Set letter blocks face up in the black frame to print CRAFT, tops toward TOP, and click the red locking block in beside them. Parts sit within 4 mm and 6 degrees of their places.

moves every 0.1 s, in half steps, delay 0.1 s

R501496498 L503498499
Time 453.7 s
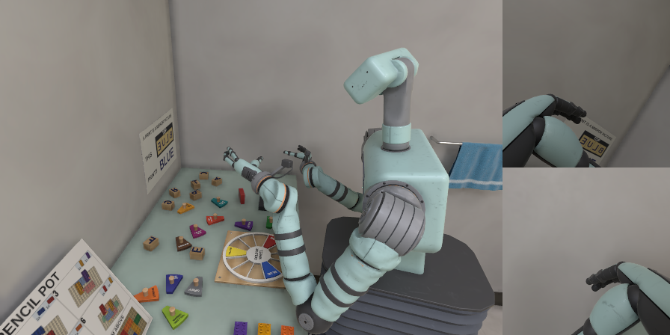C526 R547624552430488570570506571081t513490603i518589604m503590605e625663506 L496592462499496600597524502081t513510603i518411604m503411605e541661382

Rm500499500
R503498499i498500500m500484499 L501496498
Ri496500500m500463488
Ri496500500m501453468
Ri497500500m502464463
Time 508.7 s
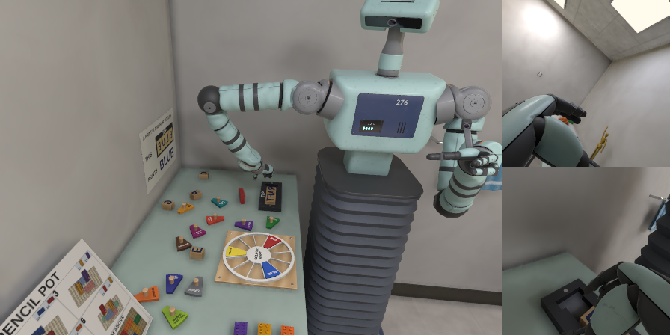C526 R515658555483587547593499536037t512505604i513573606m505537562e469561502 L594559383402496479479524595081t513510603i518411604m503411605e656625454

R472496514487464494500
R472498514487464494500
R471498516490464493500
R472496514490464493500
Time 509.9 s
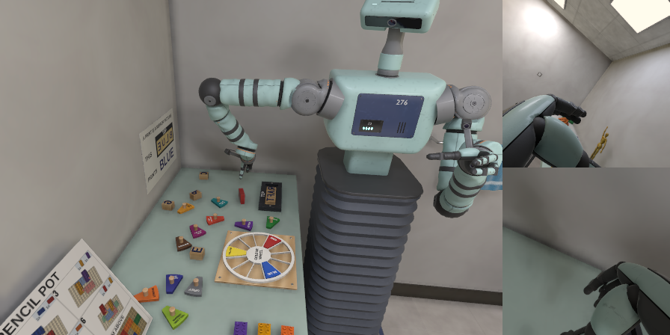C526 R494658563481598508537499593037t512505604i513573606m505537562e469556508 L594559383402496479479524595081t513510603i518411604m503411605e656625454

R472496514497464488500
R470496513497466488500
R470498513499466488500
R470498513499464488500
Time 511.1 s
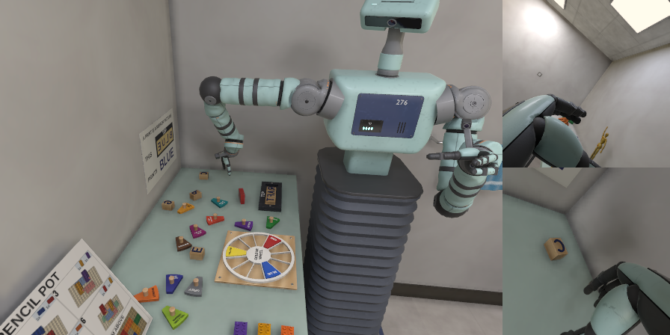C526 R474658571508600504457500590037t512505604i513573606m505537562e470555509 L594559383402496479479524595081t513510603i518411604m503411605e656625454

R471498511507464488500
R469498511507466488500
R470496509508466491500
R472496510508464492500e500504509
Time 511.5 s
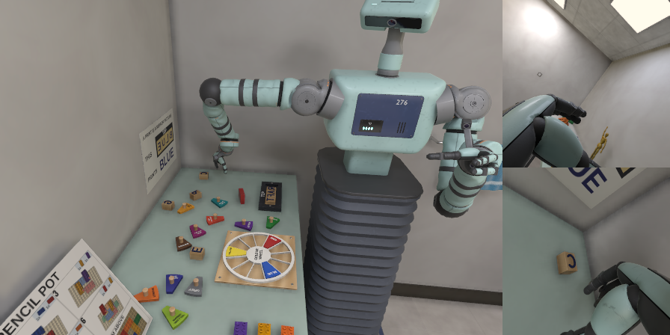C526 R467658574515598514434500575037t512505604i513573606m505537562e470557509 L594559383402496479479524595081t513510603i518411604m503411605e656625454

R472498510508464491500
R471498511510464491500
R472498510511466494500
R472496510511466494500
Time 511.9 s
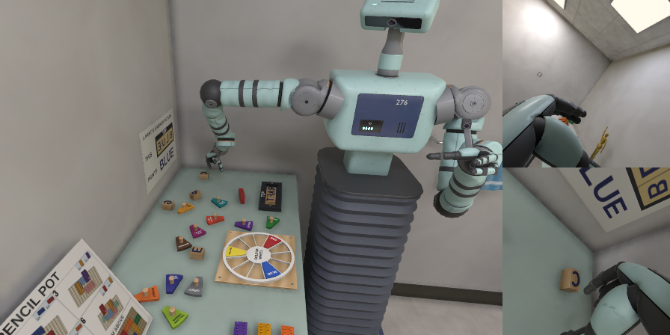C526 R461658576516595525416500555037t512505604i513573606m505537562e470559510 L594559383402496479479524595081t513510603i518411604m503411605e656625454

R472496510511464494500e501508507
R474498510513464495500e502510510
R474500510512464497500
R474504510512464497500
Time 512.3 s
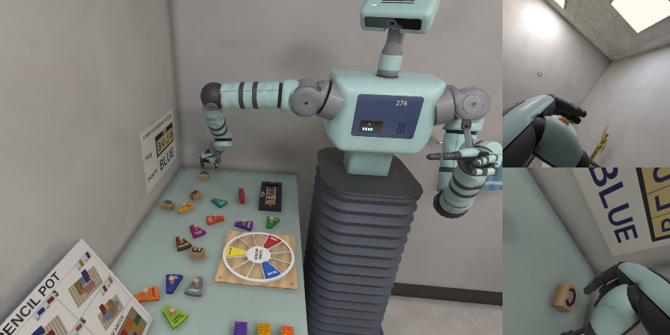C526 R454658579511592538404500529037t512505604i513573606m505537562e470561512 L594559383402496479479524595081t513510603i518411604m503411605e656625454

R474510510512466497500
R476510509512470499500
R482512507511474500500
R487510505508480501500
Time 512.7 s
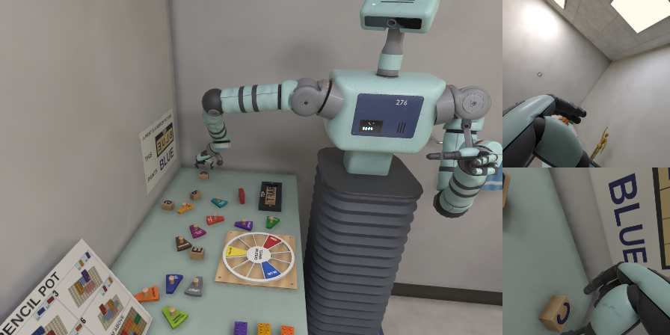C526 R448661581503588548400500506037t512505604i513573606m505537562e471567513 L594559383402496479479524595081t513510603i518411604m503411605e656625454

R492504503504488502500
R497500501
R500498500500498500500
hold
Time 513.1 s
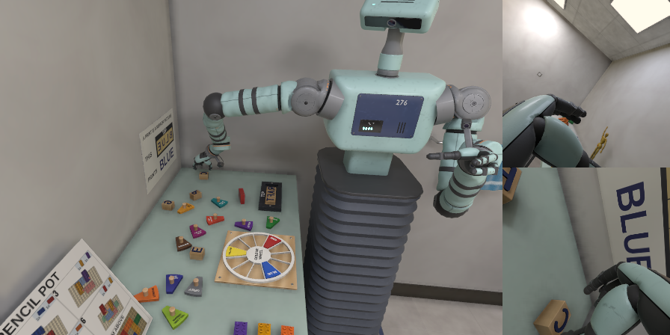C526 R447662581500587549400500500037t512505604i513573606m505537562e472569514 L594559383402496479479524595081t513510603i518411604m503411605e656625454

hold
R503500503
R501508507
R501518513
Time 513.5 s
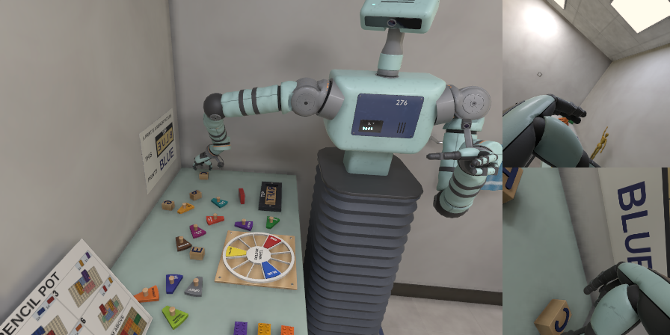C526 R447663582500587549400500500037t512505604i513573606m505537562e472571514 L594559383402496479479524595081t513510603i518411604m503411605e656625454

R503526519t500503500
R502530520t500504500i499498499
R503528519502500501500t500505500
R503520512t500505500i500497500
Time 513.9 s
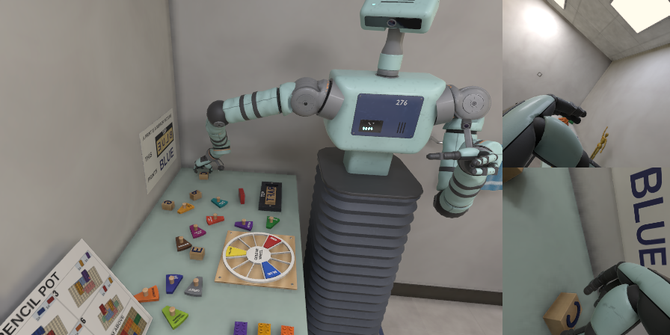C526 R447670586500587550400500500033t513509604i512572605m505537562e475579517 L594559384402496479479524595081t513510603i518411604m503411605e656625454

R501510507t500504500i500495500
R500502504t500504500i500494500
R502498501t500503500i500495500
Rt500504500i500495500
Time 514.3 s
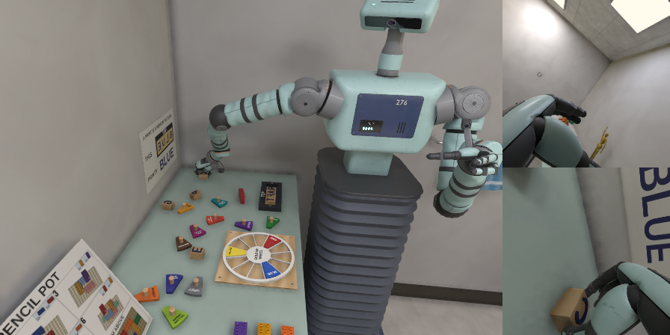C526 R447672588500587550400500500026t513513604i512566605m505537562e476581518 L594559383402496479479524595081t513510603i518411604m503411605e656625454

Ri500495500
Rt500502500i500497500
Rt500508499i501492499m500500499
Rt501515497i502486497m500500497
R502492501t501516497i502484497
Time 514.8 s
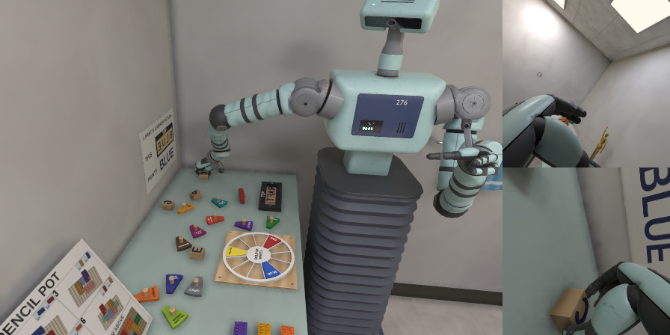C526 R447672587500587550400500500024t513514604i513564605m505537561e476581518 L594559383402496479479524595081t513510603i518411604m503411605e656625454

R502484501t502517497i502483497m500500497
R503470499t501517497m500500497
R508458497
R518448495m500500497
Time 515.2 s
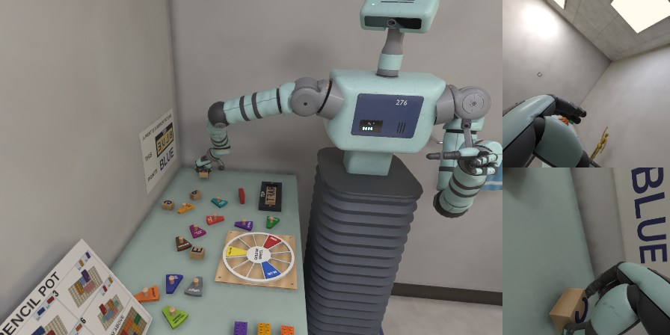C526 R447667587500587550400500500023t513515604i513563605m505537557e474576517 L594559384402496479479524595081t513510603i518411604m503411605e656625454

R530444491499502502500
R551450483
R569460478499502502500m500500498
R582474472501504503500
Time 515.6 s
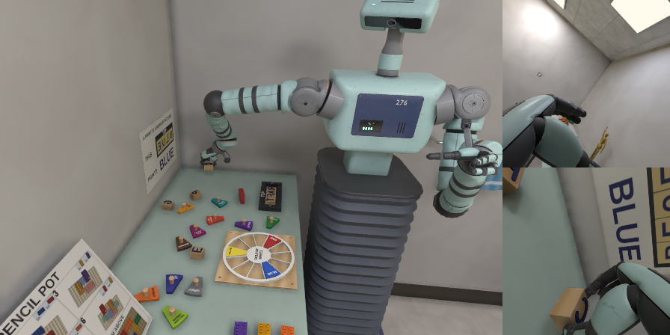C526 R460656583499587550400498502023t513515604i513564605m505537554e471566515 L594559383402496479479524595081t513510603i518411604m503411605e656625454

R591486468500504504500
R598494466498504504500m500501498
R599498467499504502500
R599500467501504503500
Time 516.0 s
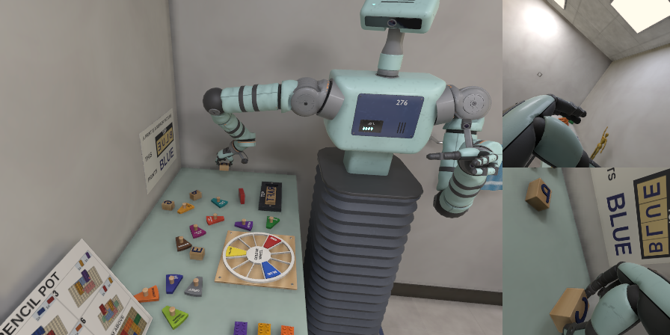C526 R478655577498587550400495504023t513515604i513564605m505538553e471567515 L594559383402496479479524595081t513510603i518411604m503411605e656625454

R599500467500504504500
R599500469
R597500468499504502500
R597506468500504504500
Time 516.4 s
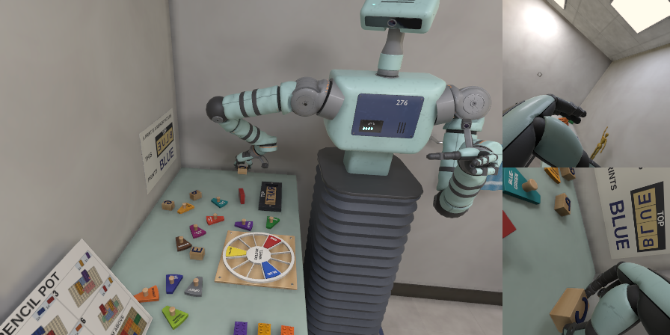C526 R499655569497586550401493507024t513515604i513564606m505538552e474576519 L594559383402496479479524595081t513510603i518411604m503411605e656625454

R597512468
R592518468499502502500
R584522471499504502500
R569522476501504503500t502517496
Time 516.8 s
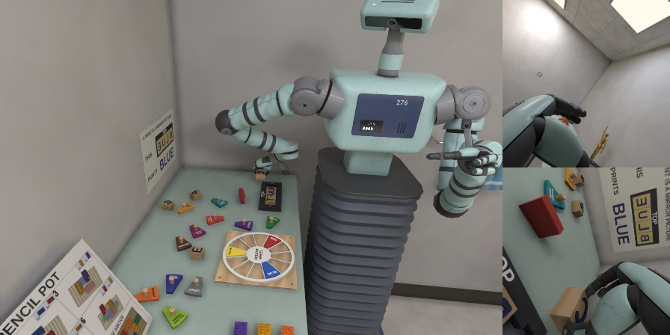C526 R519659563497586551401491510024t513515604i513564606m505538552e483590526 L595559383402496479479524595081t513510603i518411604m503411605e656625454

R554520482
R535512489499500502500
R518506493
R508502497
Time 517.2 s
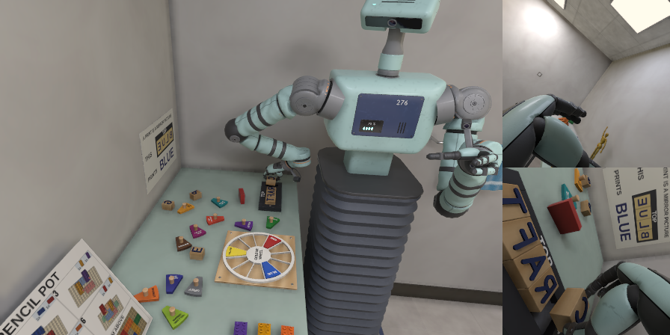C526 R527663560496586551401489510023t513515604i513564606m505538552e489597530 L595559384402496479479524595081t513510603i518411604m503411605e656625454

hold
hold
R501504498
R501510498500502500500
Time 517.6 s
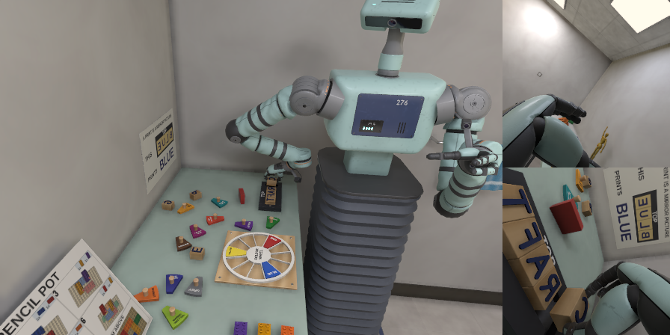C526 R527664560496586551401489510023t513515604i513564606m505538552e489597529 L594559383402496479479524595081t513510603i518411604m503411605e656625454

R503512499
R503510499502500501500
R502508496
R503504497500500500500
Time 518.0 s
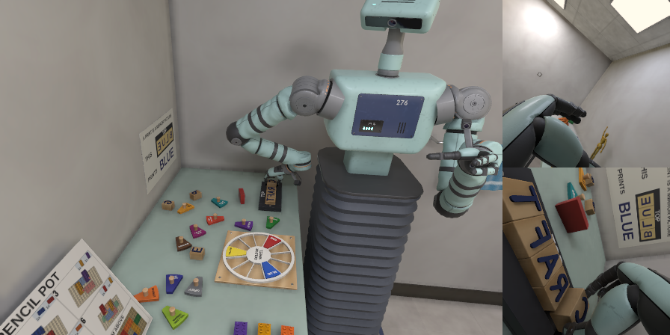C526 R528667559496586551401489511023t513515604i513564606m505538552e490599528 L594559383402496479479524595081t513510603i518411604m503411605e656625454

R504502500499500497500
R503504499500500496500
R498506499500500491500
R496508498497500486500
